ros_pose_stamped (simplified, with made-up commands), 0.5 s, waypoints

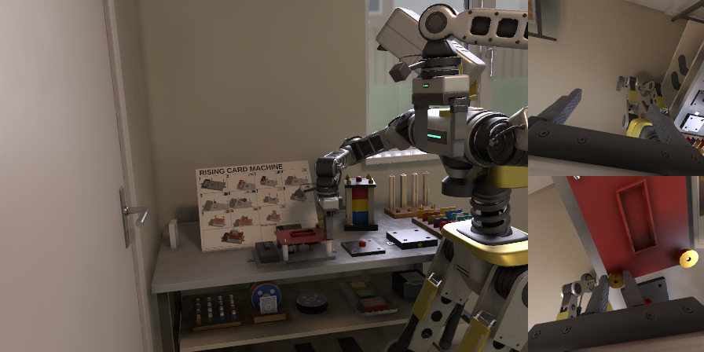R 322 -247 844, 0 0 -100, -9 -100 0, 24. L 269 301 1179, 0 0 -100, 0 -100 0, 110. Base. Camera 683 1042 1293, -13 -97 -19, -99 14 -6
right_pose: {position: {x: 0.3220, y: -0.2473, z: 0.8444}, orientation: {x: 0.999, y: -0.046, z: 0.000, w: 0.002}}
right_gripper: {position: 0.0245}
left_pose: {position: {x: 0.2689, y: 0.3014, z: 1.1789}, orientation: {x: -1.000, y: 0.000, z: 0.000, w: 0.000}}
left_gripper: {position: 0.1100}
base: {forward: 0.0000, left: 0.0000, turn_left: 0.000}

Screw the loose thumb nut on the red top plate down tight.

right_pose: {position: {x: 0.3213, y: -0.2466, z: 0.8444}, orientation: {x: 0.804, y: -0.595, z: 0.002, w: 0.000}}
right_gripper: {position: 0.0000}
base: {forward: 0.0001, left: 0.0000, turn_left: 0.000}
